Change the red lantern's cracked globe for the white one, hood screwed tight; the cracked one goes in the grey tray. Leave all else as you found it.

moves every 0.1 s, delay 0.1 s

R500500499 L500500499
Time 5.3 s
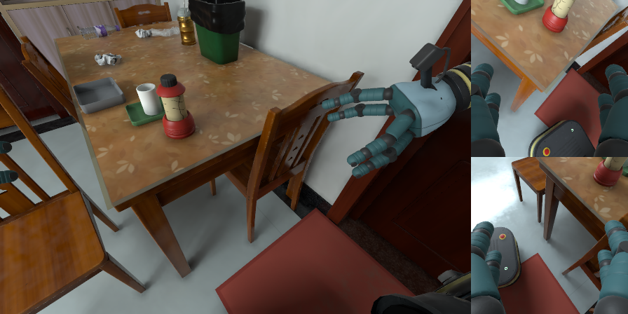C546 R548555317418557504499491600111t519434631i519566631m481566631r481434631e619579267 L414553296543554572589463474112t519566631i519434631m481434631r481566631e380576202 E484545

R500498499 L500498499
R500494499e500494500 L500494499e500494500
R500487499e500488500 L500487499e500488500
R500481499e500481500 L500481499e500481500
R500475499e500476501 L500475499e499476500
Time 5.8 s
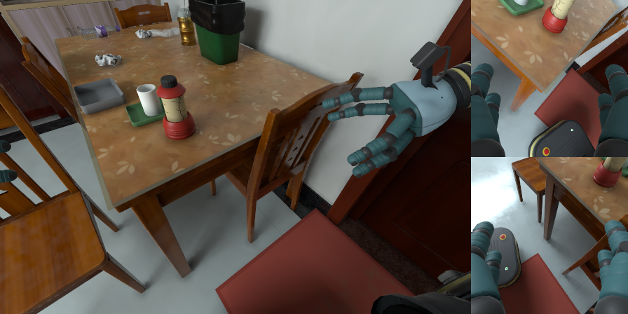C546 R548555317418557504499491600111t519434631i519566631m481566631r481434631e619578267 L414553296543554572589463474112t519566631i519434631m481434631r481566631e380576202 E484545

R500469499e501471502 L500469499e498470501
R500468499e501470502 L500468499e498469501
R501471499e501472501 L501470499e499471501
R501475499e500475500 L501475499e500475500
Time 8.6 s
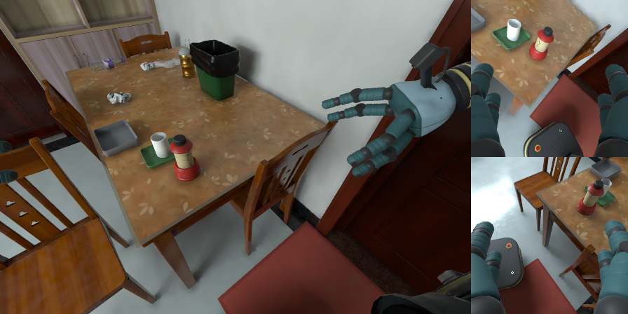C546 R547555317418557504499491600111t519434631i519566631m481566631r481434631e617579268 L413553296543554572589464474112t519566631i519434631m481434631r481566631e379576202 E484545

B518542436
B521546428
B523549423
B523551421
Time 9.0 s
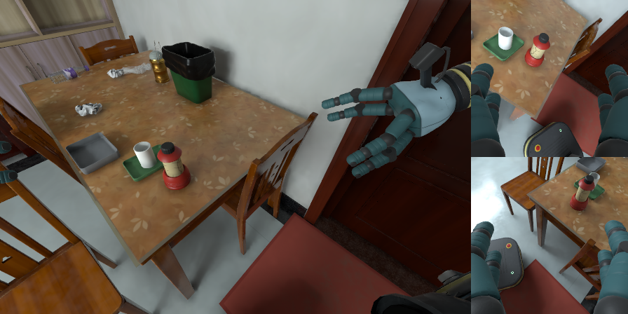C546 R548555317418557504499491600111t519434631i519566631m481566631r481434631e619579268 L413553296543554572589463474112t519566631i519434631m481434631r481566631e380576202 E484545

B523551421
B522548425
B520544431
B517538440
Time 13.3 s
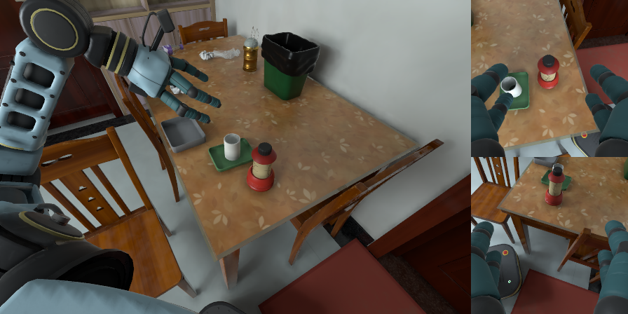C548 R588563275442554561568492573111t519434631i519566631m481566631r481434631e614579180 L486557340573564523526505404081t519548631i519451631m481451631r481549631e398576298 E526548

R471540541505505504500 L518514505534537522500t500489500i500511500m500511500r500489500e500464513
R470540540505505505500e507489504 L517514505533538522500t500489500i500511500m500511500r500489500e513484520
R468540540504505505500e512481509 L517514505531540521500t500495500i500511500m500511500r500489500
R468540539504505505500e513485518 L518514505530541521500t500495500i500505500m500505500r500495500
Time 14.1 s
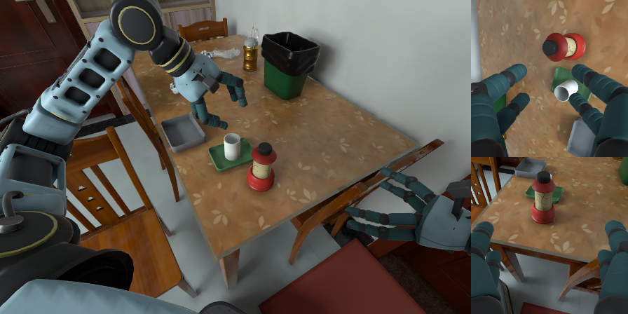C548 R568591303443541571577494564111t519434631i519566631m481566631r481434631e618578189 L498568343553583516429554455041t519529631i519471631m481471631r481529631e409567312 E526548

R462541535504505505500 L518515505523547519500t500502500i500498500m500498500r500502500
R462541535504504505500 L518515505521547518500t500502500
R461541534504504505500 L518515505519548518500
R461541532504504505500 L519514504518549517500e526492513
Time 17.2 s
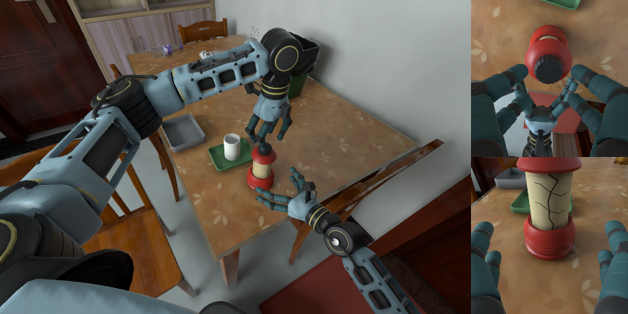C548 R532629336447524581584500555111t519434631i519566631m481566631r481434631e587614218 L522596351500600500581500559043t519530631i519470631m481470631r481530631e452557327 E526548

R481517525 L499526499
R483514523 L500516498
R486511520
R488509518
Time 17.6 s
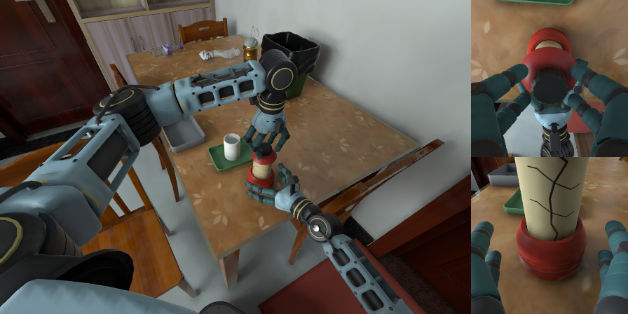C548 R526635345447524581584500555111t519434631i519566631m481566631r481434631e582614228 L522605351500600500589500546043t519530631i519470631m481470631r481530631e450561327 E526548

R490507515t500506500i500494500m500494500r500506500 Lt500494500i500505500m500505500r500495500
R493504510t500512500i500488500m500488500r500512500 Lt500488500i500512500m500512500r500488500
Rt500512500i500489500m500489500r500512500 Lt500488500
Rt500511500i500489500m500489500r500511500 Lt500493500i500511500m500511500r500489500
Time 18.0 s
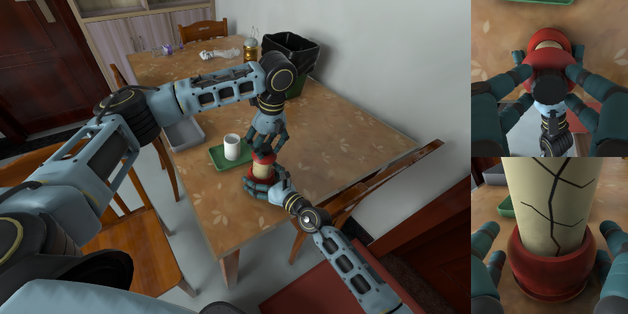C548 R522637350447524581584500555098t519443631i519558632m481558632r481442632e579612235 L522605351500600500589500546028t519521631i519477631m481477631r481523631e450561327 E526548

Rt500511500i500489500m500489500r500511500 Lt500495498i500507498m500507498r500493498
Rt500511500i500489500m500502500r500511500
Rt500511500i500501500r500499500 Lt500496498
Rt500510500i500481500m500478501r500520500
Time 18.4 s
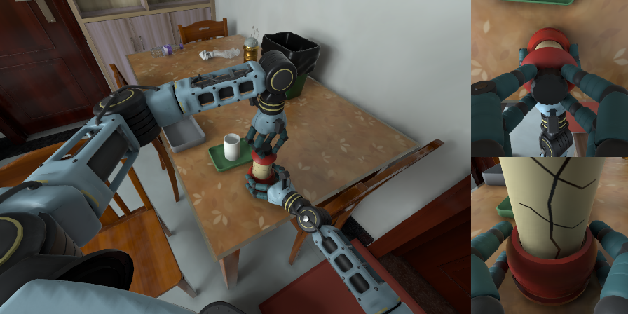C548 R522637351447524581584500555077t519455631i519549631m481555631r481450631e579612235 L522605351500600500589500546023t519519630i519480631m481480631r481520631e450561327 E526548

Rt500522497i500459494m500454495r500541494 L500500499
Rt500533492i500444484m500440486r500556484 Lr500494498
Rt500532493i500447485m500442487
Ri500449485r500557484
hold
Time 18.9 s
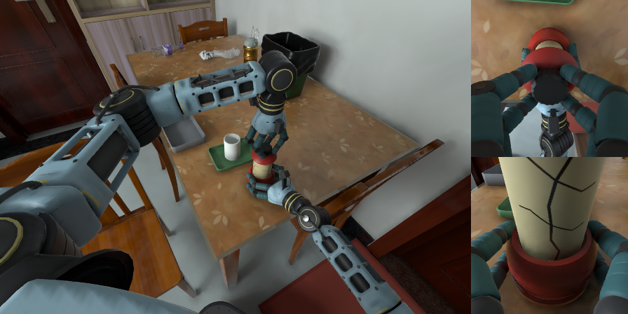C548 R522637351447524581584500555068t520460631i519545632m481552631r481451631e579612235 L522605351500600499589500546023t519519630i519480631m481480631r481520631e450561327 E526548

hold
L500500499500477500500
L500500499500454500500e501501500
L500500499500436500500i500506498
L500499500500431500500t500496499m500507498r500495499
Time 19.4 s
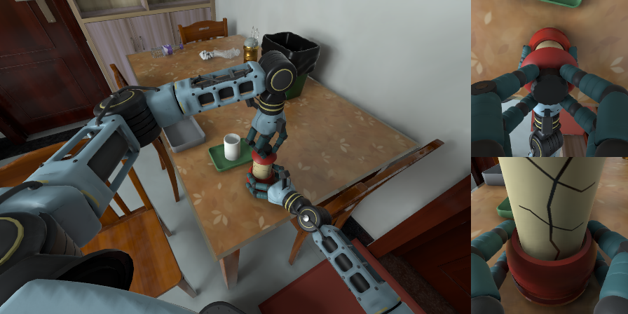C548 R522637351447524581584500555068t520460631i519545632m481552631r481451631e579612235 L522605351500600499577500564019t519518630i519482630m481481630r481518630e450562327 E526548

R500501498500501500500 L500499499500430500500i500505498m500508497r500495498
L500499499500430500500t500495499i500506498m500509497r500493498e502501500
L500500499500430500500t500495498i500509497m500510497r500491497
L500499499499431500500t500494498i500510497m500511497r500490497
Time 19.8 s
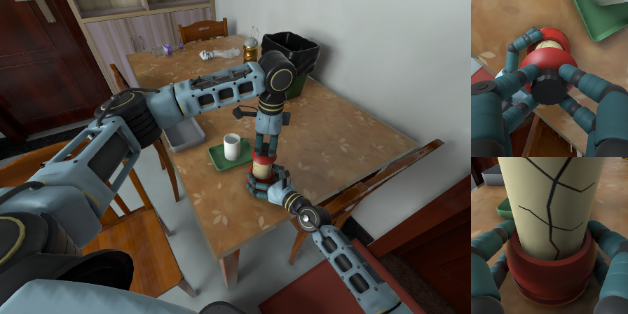C548 R522637351447524581584500554068t520460631i519545632m481552631r481451631e579612235 L522605351501600500505500600018t519517630i519482630m481482630r481517630e450563327 E526548

L500499499499431500500t499494498i500511496m500512496r500489496
L500499499499431500500t499493497i500513495m500513495r500488495
L500499499499430500500t499492497i500514495m500514494r500487495
L500499499499430500500t500491497i500515494m500516494r500486494e503502500
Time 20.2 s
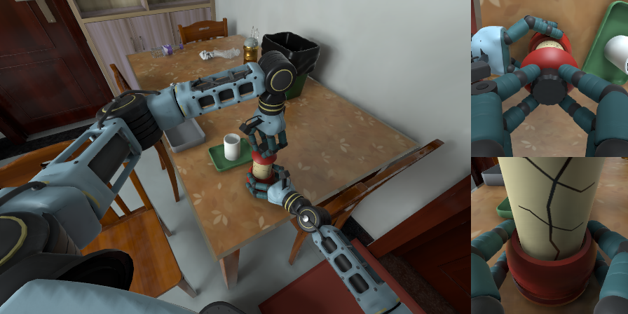C548 R522637351447524581584500554068t521461631i519545632m481552631r481451631e579612235 L522605351501600500430500572017t519516629i519483630m481482630r481517630e451564327 E526548

L500499500499430500500i500516493m500517493r500485493
Rt498529494i501449485m501443487r501557484 L500499500500431500500t500490496i500517493m500518493r500483493
Ri501449485m501443487r501557484 L500499500500431500500t499489496i500518492m500519492r500482493
R500501498i501449485m501443487r501557484 L500499499500431500500t499488495i500519491m500520491r500481492
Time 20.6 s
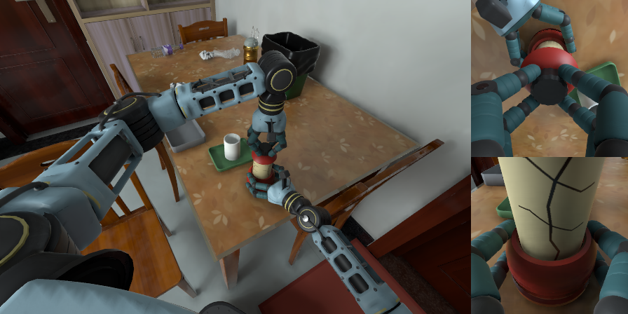C548 R522637351447524582584500554068t520461631i519545632m481552631r481451631e579612235 L522605351501600500400501497017t519516629i519483630m481483630r481516629e451565326 E526548

Ri501449485m501443487r501557484 L500499499499430500500i500520491m500521491r500480491
Ri502449485m502443487r501557484 L500499499499430500500t499487494i500521490m500522490r500479490
Ri502450485m502443487r502557484 L500499500499430500500t499486494i500522489m500523489r500478489e502501500
Ri502450485m502443487r502557484 L500499499500431500500t499485493i500523488m500524488r500476488e499494501
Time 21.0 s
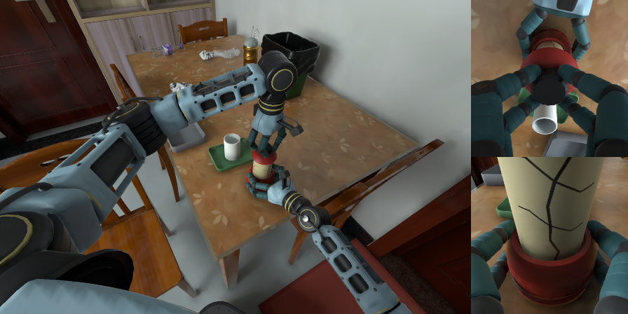C548 R523637351448524582584500554067t520460631i519544632m481552631r481451631e578612235 L522605351500600500435500424016t519516629i519484629m481483630r481516629e452568326 E526548

Ri502450485m502443487r502557484 L500499500500431500500i500524488m500525488
Ri502450485m502443487r502557484 L500499500500431500500t500484493i500525488m500526487r500474487
Ri502450485m502443487r502557484 L500499500499430499500t500483492i500526486m500527486r500473486
Ri502450485m502443487r502557484 L500499499500430499500e499500500
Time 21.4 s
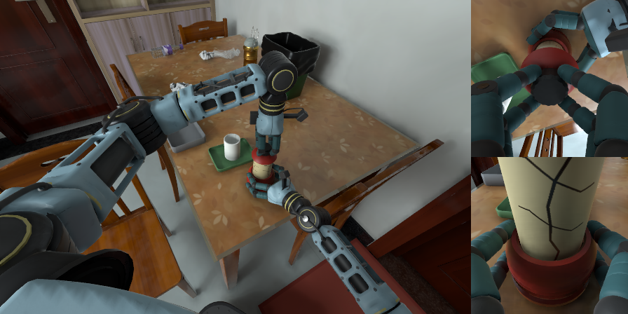C548 R523637351448524582584500554067t520460631i519544632m481552631r481451631e578612235 L522605351500600500511500401015t519516629i519484629m481484630r481516629e452567326 E526548

Ri502450485m502443487r502557484 L500499499500430500500t499482491i500528485m500528484r500471484e498494501
Ri502450485m502443487r502557484 L500499499500431500500t499481491i500529484m500529484r500470483
Ri502450485m502443487r502557484 L500499499500431500500t499481490i500530483m500530483r500469482
Ri502450485m502443487r502557484 L499499499500434499500t499485493i500524488m500524488r500475488
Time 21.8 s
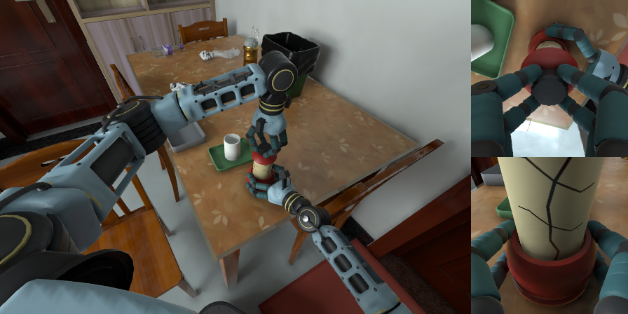C548 R523637351448524582584500554067t520460631i519544632m481552631r481451631e579612235 L522605351500600500581500442015t520515629i519484629m481484629r481516629e452567326 E526548

Ri502450485m502443487r502557484 L500499499500453500500t500495498i500508497m500508497r500491497
Ri502450485m502443487r502557484 Lt500501500i500499500m500499500r500501500
Ri503450485m503443486r502557483 L500499500500493500500t500503500i500497500m500497500r500503500
Ri503450485m503443486r503557483 Lt500504500i500495500m500495500r500505500
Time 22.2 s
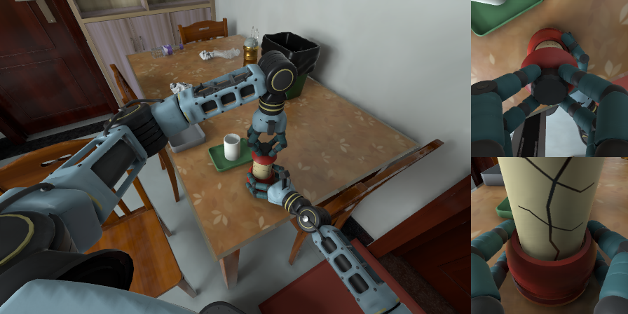C548 R523637351448524582584500554067t520460631i519544632m481552631r481451631e578612235 L522605351500600500600500497017t520516629i519484629m481483630r481517630e452568326 E526548

Ri503450485m503443487r503557484 Lt499507501i500493501m500493501r500507501
Ri503450485m503444487r503557484 Lt499508502i500492501m500492501r500508501
Ri503450485m503444487r503557484 Lt499505501i500495501m500495501
Ri503450485m503444487r503557484 L500499498500504500500t500502501r500503501
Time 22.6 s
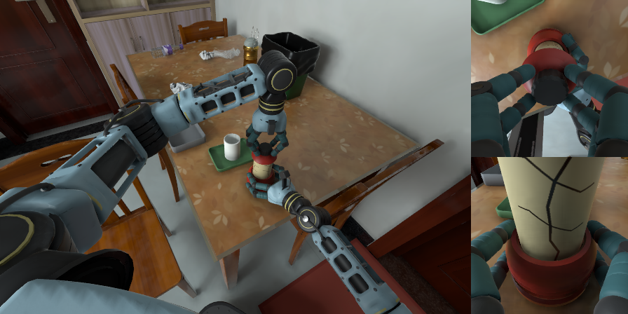C548 R523637351448524582584500554067t520460631i519544632m481551631r481451631e579612235 L522605351500600500600500499031t519524630i519476630m481476630r481524630e452568326 E526548

Rt497530494i503450485m503444487r503557484 L500499498500523500500e499495501
Ri503450485m503444487r503557484 L500500499501545500500
Ri503450485m503444487r503557484 L500500499501561500500r500499500
Ri503450485m503443487r503557484 L500500499501568500500
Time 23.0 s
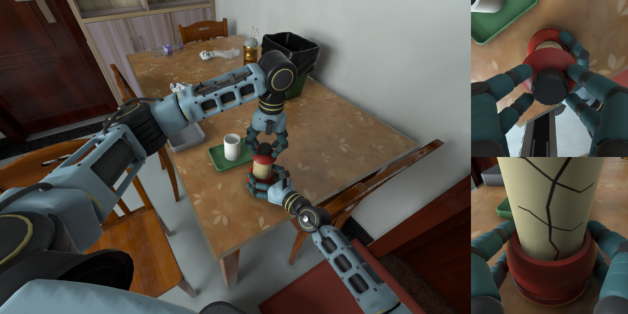C548 R523637351448524582584500554067t520460631i519544632m481552631r481451632e578612235 L522605351500600500597500477036t519526631i519474631m481474631r481527631e452567326 E526548

Ri503450485m503443486r503557483 L500499499500569500500
Ri503450485m503443486r503557483 L500499499500570500500e499494501
Ri503450485m503444486r503557483 L500499499500569500500
Ri503450485m503444487r503557484 L499499499500569500500
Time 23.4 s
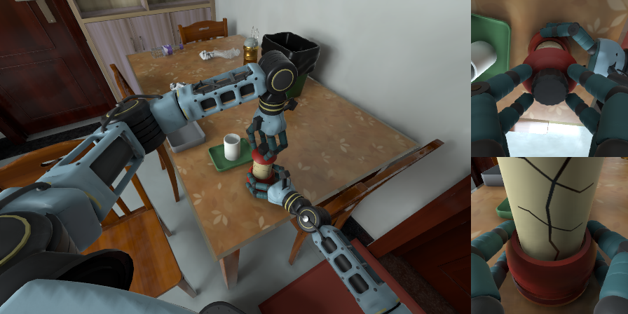C548 R523637351448524582584500554067t520460631i519544632m481552631r481451631e578612235 L522605351500600500550500414036t519526631i519474631m481474631r481527631e452566326 E526548

Ri503450485m504444487r503557484 L500499499500569500500
Ri504450485m504444487r503557484 L500500499500569500500e500494501
Ri504450485m504444486r503557483 L500500499500570499500
Ri504450485m504444486r504557483 L500500500501570499500
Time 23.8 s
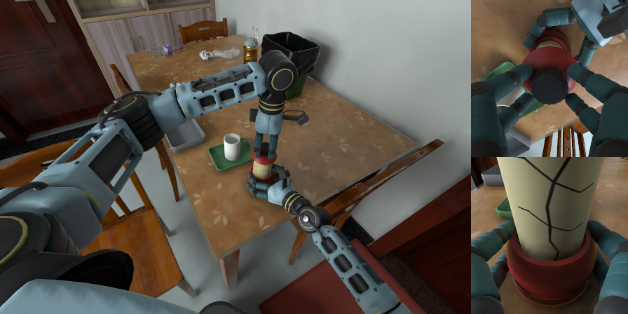C548 R523637351448524582584500554067t520460631i519544632m481552631r481451632e579612235 L522605351500600500471500404036t519526631i519474631m481474631r481527631e451564327 E526548

Ri504450485m504444487r504557484 L500499499501570500500
Ri504450485m504444487r504557484 L500499499501569500500
Ri504450485m504444486r504557483 L500499499500569500500e501494501
Ri504450485m504444486r504557483 L500500499500569500500
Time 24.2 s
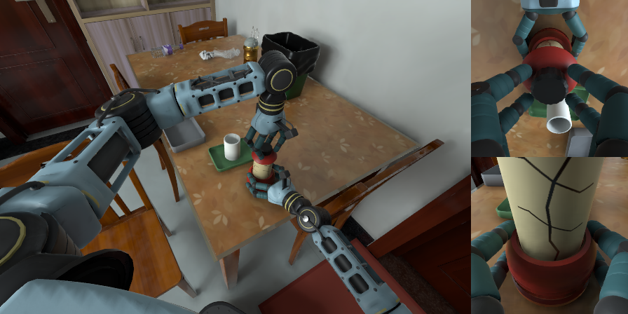C548 R523637351448524582584500554067t520460631i519544632m481551631r481451632e579612235 L522605351501600500410501457036t519526631i519474631m481474631r481527631e451563327 E526548

Ri504450485m504444487r504557484 L500500499501569500500
Ri504450485m504444487r504556484 L500499499501569500500
Ri504450485m504444487r504557484 L500499499501569500500
Ri504450485m504444486r504557483 L500499499501569500500e502495501
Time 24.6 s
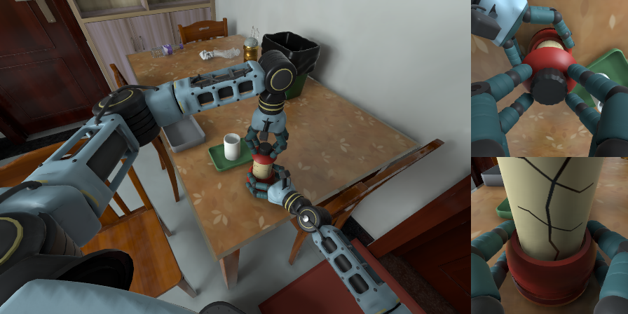C548 R523637351448524582584500554067t520460631i519544632m481551631r481451631e578612235 L522605351501600500407501537036t519526631i519474631m481474631r481527631e450561327 E526548

Ri504450485m504444486r504557483 L500500499501570500500
Ri504450485m504444487r504557484 L500499499501570500500
Ri504450485m504444487r504556484 L500499499501569501500
Ri504450485m504444487r504557484 L500499499501569500500
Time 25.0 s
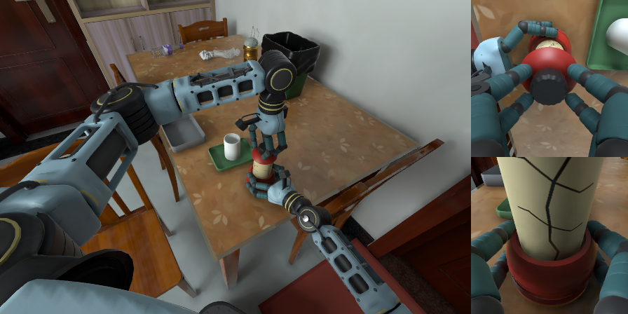C548 R523637351448524582584500554067t520460631i519544632m481551631r481451631e578612235 L522605351501600500465500594036t519526631i519474631m481474631r481527631e450560327 E526548

Ri504450485m504444486r504557483 L500500499501569500500e500497500
Ri504450485m504444486r504557483 L500500499500570500500
Ri504450485m505444487r504557484 L500499499501570500500
Ri505450485m505444487r504557484 L500500499501566500500
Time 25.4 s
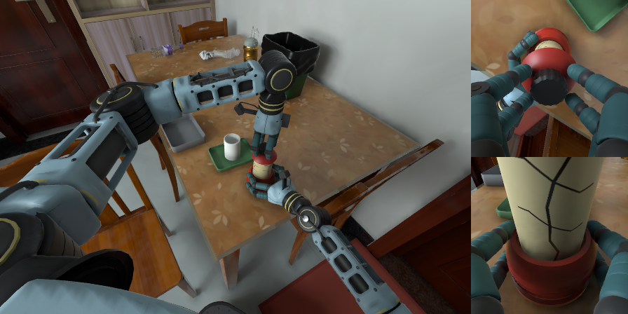C548 R523637351448524582584500554067t520460631i519544632m481551631r481451631e579612235 L522605351501600500545500589036t519526631i519474631m481474631r481527631e450559327 E526548

Ri505450485m505444487r504557483 L500499499501546500500
Ri505450485m505444487r504557483 L499500499500524500500
Ri505450485m505444486r505557483
Ri505450485m505444486r505557483 Lt500494500i500505500m500505500r500494500
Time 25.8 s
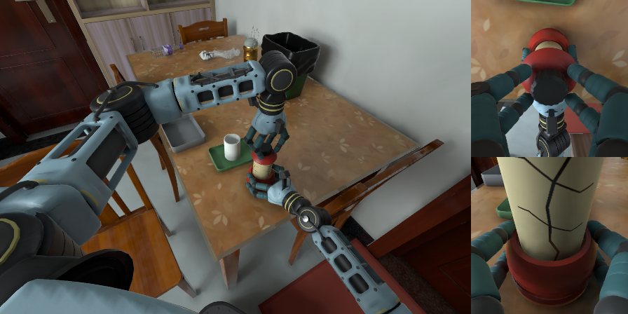C548 R523637351448524582584500554067t520460631i519544632m481551631r481451631e579612235 L522605351500600500588500547036t519526631i519474631m481474631r481527631e450559327 E526548

Ri505450485m505444487r505556484 Lt500497499i500504499m500504499r500495499
Ri505450485m505444487r505557484 Lt500487496i500520494m500520494r500479493
Ri505450485m505444487r505557483 Lt500495500i500504500m500504500r500495500
Ri505450485m505444486r505557483 L500499499i500498502m500497502r500502501
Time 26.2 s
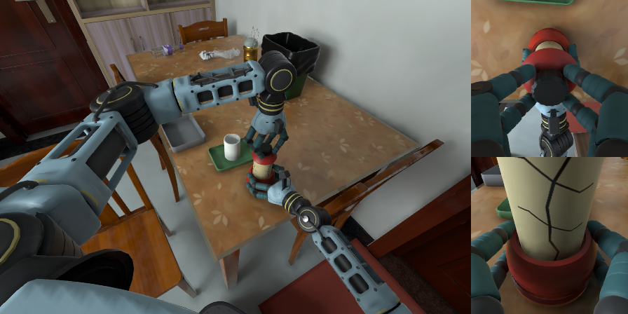C548 R523637351448524582584500554067t520460631i519544632m481551631r481451631e579612235 L522605351501600500589500546023t519520630i519481629m481480630r481520630e450559327 E526548

Ri505450485m505444487r505556484 Lt500494498i500511497m500512496r500488496
Ri505450485m505444487r505556484 Lt499482491i500530484m500532484r500469484
Ri505450485m505444487r505557483 Lt499479489i500534480m500535480r500465480
Ri505450485m505444487r505557483 Lt499483491i500529484m500530483r500469483
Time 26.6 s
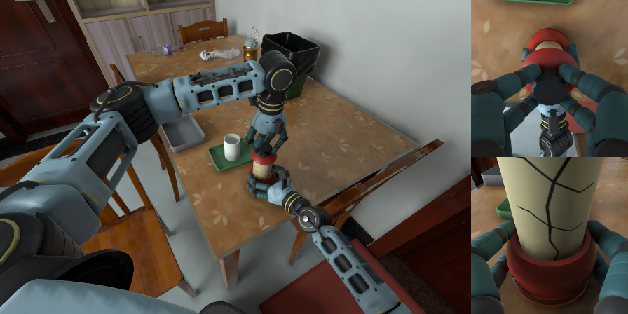C548 R523637351448524582584500554067t520460631i519544632m481551631r481451631e579612235 L522605351500600500589500546015t519516629i519484629m481483630r481518630e450559327 E526548

Ri505450485m505444486r505557483 Lt499483492m500530484
Ri505450485m505444487r505556484
Ri505450485m505444487r505556484
Ri505450485m505444487r505557483
Ri505450485m505444487r505557483
Ri505450485m506444487r505557483
Ri506450485m506444487r505556484
Ri506450485m506444487r505556484
Ri506451485m506444487r505557483 L500498500
Ri506451485m506444487r506557483
Ri506451485m506444487r506557483
Ri506451485m506444487r506556484 Lt499482491i500530483m500532482r500468482
Ri506451485m506444486r506556483 Lt499479489i500533479m500535478r500464478
Ri506451485m506444487r506557483 Lt499477487i500537475m500539474r500461474
Ri506451485m506444487r506557483 L500498499501487500500t499475486i500538473m500540472r500459472
Ri506451485m506444486r506556483 L500498499501465500500e502497501
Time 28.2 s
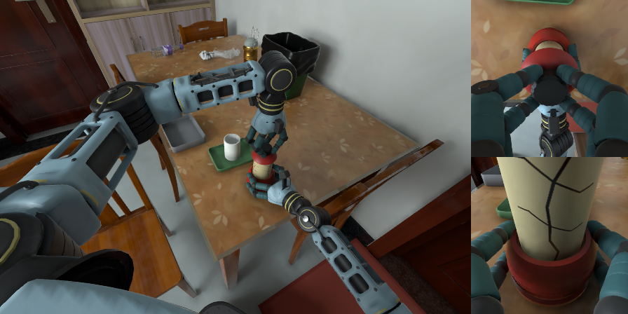C548 R523637351447524582584500554067t520460631i519544632m481551631r481451631e579612235 L522605351501600499589500546013t519515628i519486629m481483630r481517630e450559327 E526548

Ri506451485m506444486r506556483 L500498499500445500500
Ri506451485m506444487r506556484 L500498500500434500500
Ri506451485m506444487r506556484 L500498500500431500500
Ri506451485m506444486r506556483 L500498500500431501500
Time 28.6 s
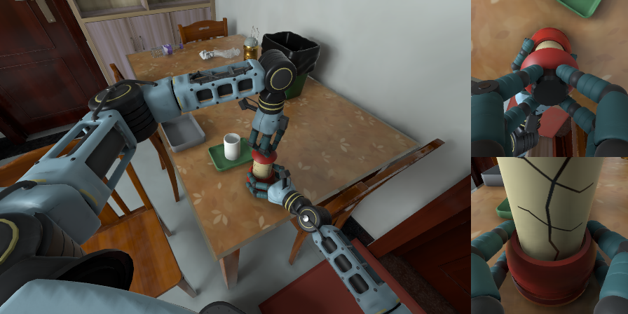C548 R523636351448524582584500554067t520460631i519544632m481551631r481451631e578612235 L522604351501600500562500578012t519514628i519486629m481484629r481517630e450559327 E526548

Ri506451485m506444487r506557483 L500498499500431501500e503500500
Ri506451485m506444487r506557483 L500498499500431501500
Ri506451485m506444487r506556484 L500498500500430500500
Ri506451485m507444487r506556484 L500498500499430500500
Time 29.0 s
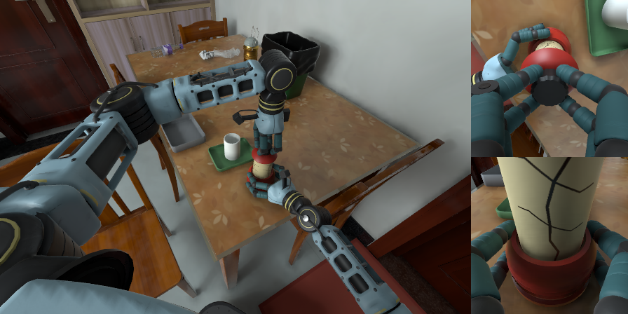C548 R523636351448524582584501554067t520460631i519544632m481551631r481451631e578612235 L522604351501600500475500597012t519514628i519486629m481483630r481517630e450560327 E526548

Ri506451484m507444486r506556483 L500498500499430500500
Ri507451485m507444487r506557483 L500498499499431500500e503501500
Ri507451485m507444487r506556484 L500498499499431500500
Ri507451485m507444487r506556484 L500498499499431500500
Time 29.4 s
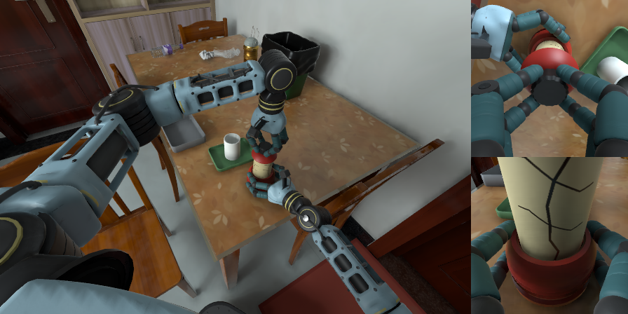C548 R523636351448524582584501554067t520460631i519544632m481551631r481451631e578612235 L522604351501600500411501546012t519514628i519486629m481483630r481517630e450561327 E526548

Ri507451485m507444487r507556484 L500498499499430500500
Ri507451485m507444486r507556483 L500498499499430500500e503502500
Ri507451485m507444487r507556484 L500498500499431500500
Ri507451485m507444487r507556484 L500498500499431500500
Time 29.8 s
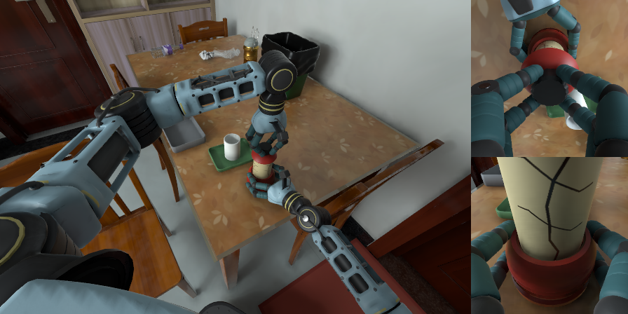C548 R523637351448524582584500554067t520460631i519544632m481551631r481451631e578612235 L522605351500600500406500466012t519514628i519486629m481484630r481517630e451562327 E526548

Ri507451485m507444487r507556484 L500499499499431500500
Ri507451485m507444487r507556484 L500499499500430500500e500503499
Ri507451485m507444487r507556484 L500498499500430499500
Ri507451485m507444487r507556484 L499498499500431499500
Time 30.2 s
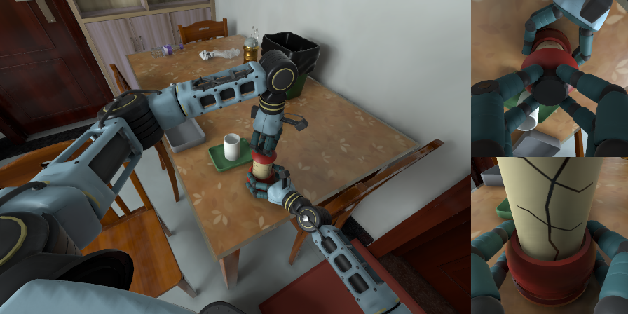C548 R523637351448524582584500554067t520460631i519544632m481551631r481451631e578612235 L522605351500600500461500408012t519514628i519486629m481484629r481517630e451564327 E526548

Ri507451485m507444487r507556484 L499498499500431499500
Ri507451485m507444487r507556484 L500498499500431499500
Ri507451485m507444487r507556484 L500498499500430500500e503502500
Ri507451485m507444487r507556484 L500498499500430500500
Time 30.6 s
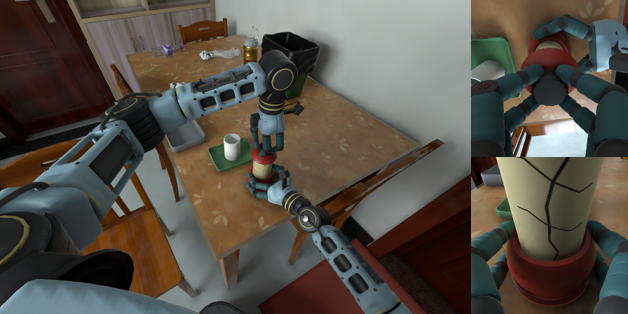C548 R523637351448524582584500554067t520460631i519544632m481551631r481451631e578612235 L522605351500600500542500409012t519514628i519486629m481484629r481517630e452565326 E526548

Ri507451485m507444487r507556484 L500498499500431500500
Ri507451485m507444487r507556484 L500498499500431499500
Ri507451485m508444487r507556484 L500498499500443499500t499479489i500534477m500537476r500463476
Ri507451485m508444487r507556484 L500498499501465500500t499491496i500519491m500521490r500479490
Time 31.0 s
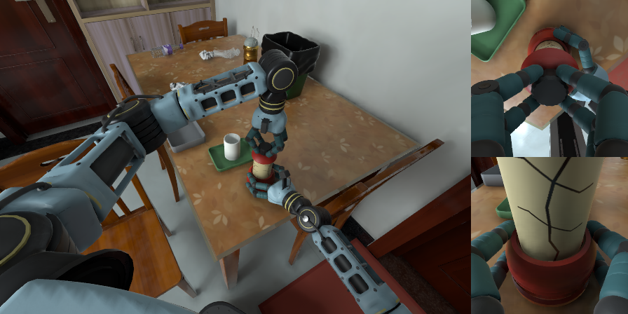C548 R523637351448524582584500554067t520460631i519544632m481551631r481451631e578612235 L522604351500600499595500469012t519514628i519486629m481484629r481517630e452567326 E526548

Ri508451484m508444486r507556483 L500498499501485500500t499506502i500496501m500499500r500501500
Ri508451484m508444486r507556483 Lt499512502i500488502m500490501r500509501
Ri508451485m508444487r507556484 Lt499512502i500487501m500489501r500510501
Ri508451485m508444487r508555484 Lt500509501i500487501m500490501r500509501
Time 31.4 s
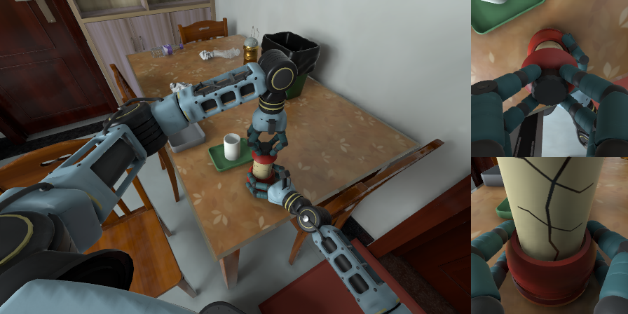C548 R523637351448524582584500554067t520460631i519544632m481551631r481451631e578612235 L522604351500600500600500500022t519520630i519482630m481480630r481520630e452568326 E526548

Ri508451485m508444486r508556484 Lt500502501i500495501m500496501r500504501
Ri508451485m508445487r508556484 Li500500501r500501500
Ri508451485m508445487r508556484 L500500499500513500500i500502500m500501500r500499500
Ri508451485m508444487r508556484 L500500499500535500500t500499500e499494501
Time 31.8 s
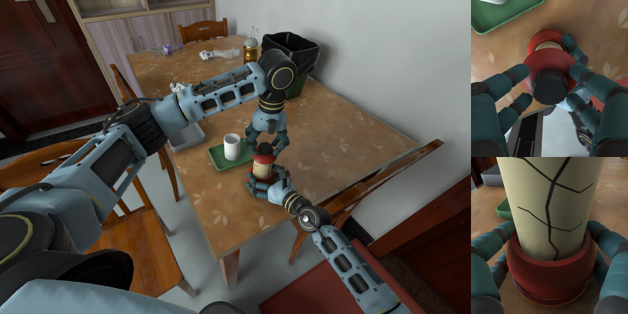C548 R523637351448524582584500554067t520460631i519544632m481551631r481451631e578612235 L522604351501600500600499500039t519527631i519472631m481472631r481528631e452568326 E526548

Ri508451485m508444487r508556484 L500500499500555500500
Ri508451485m508444487r508556484 L500499499501566500500
Ri508451485m508444487r508556484 L500499499501568500500
Ri508451485m508444487r508556484 L499499499501569500500
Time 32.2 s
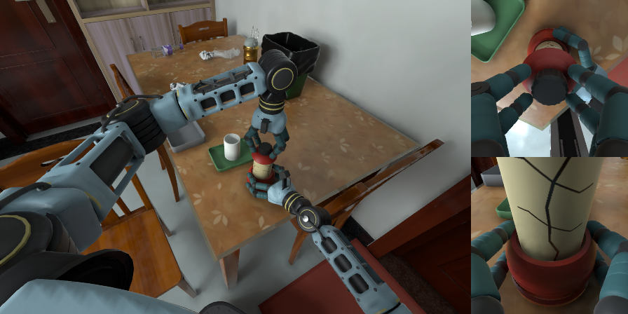C548 R523637351448524582584500554067t520460631i519544632m481551631r481451631e578612235 L522604351500600500587500450037t518527631i519473631m481473631r481527631e452566326 E526548

Ri508451485m508444487r508556484 L499500499500569500500
Ri508451485m508444487r508556484 L499499500500570500500e498493501
Ri508451485m508444487r508556484 L500499500500570500500
Ri508451485m508444487r508556484 L500499499501569500500
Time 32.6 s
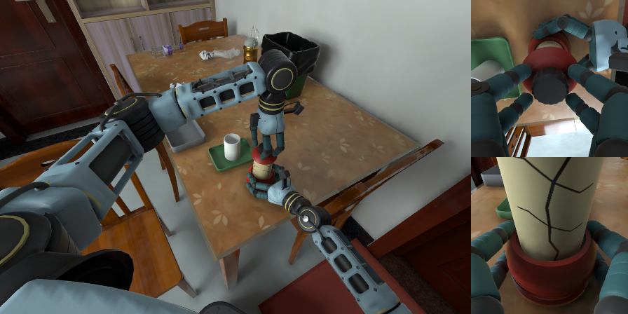C548 R523637351448524582584500554067t520460631i519544632m481551631r481451631e578612235 L522604351500600500522500402037t518527631i519473631m481473631r481527631e451565326 E526548

Ri508451485m508444487r508556484 L500500499501569500500
Ri508451485m508444487r508556484 L500500499501569500500
Ri508451485m508444487r508556484 L500499499500569500500
Ri508451485m508444487r508556484 L500499499500569500500e501494501
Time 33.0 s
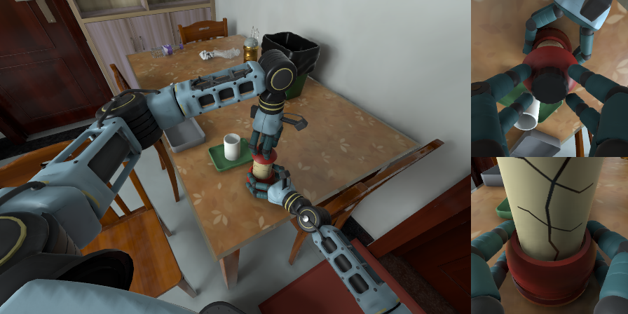C548 R523637351448524582584500554067t520460631i519544632m481551631r481451631e578612235 L522604351500600500443501418037t518527631i519473631m481473631r481527631e451563327 E526548

Ri508451484m508444486r508556483 L500499499500570500500
Ri508451485m508444487r508556484 L500500499500570500500
Ri508451484m508444486r508555484 L500499499501569500500
Ri508451485m508444487r508556484 L500499499501569500500
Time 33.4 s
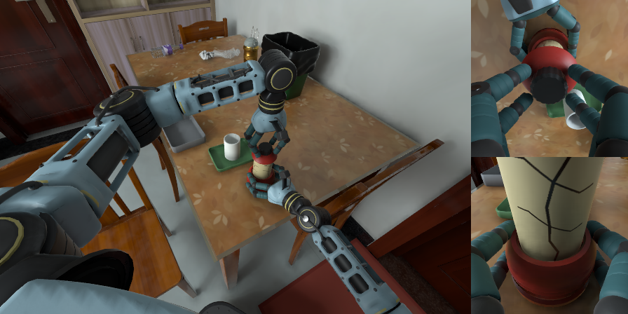C548 R523637351448524582584500554067t520460631i519544632m481551631r481451631e578612235 L522604351501600500401501487037t518527631i519473631m481473631r481527631e450562327 E526548

Ri508451484m508444486r508556483 L500499499501569500500e502495501
Ri508451484m508444486r508556483 L500500499501570500500
Ri508451484m508444486r508555484 L500500499501569500500
Ri508451484m508444486r508555484 L500500499501569500500
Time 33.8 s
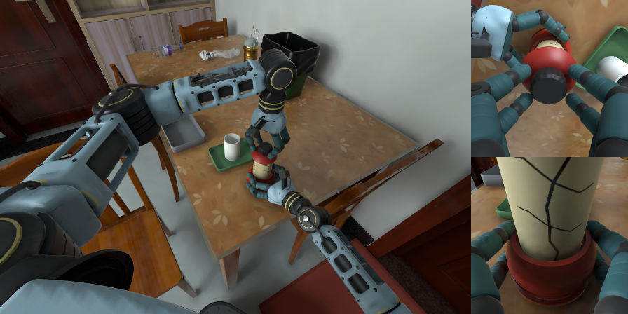C548 R523637351448524582584500554067t520460631i519544632m481551631r481451631e578612235 L522604351501600500423501564037t518527631i519473631m481473631r481527631e450560327 E526548

Ri508451484m508444486r508555484 L500499499501569500500
Ri508451485m508444487r508556484 L500499499501570501500e501496500
Ri508451484m508444486r508556484 L500499499501570500500
Ri508451484m508444486r508556484 L500499499501569500500
